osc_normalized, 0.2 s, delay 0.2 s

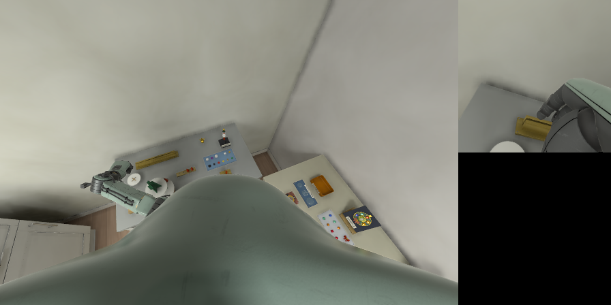R 430 612 941, 2 20 -98, 100 8 4, 72, tips 19 -6 149, 19 118 150, 8 52 89, -13 48 80. Base. Camera 96 0 1788, 49 0 -87, -1 -100 0

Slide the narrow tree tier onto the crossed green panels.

[0.018, 0.008, 0.006, 0.100, 0.010, -0.111, -0.25, 0.000, 0.000, 0.000, 0.000, 0.000, 0.000, 0.000, 0.000, 0.000, 0.000, 0.000, 0.000, 0.000, 0.000, 0.000]
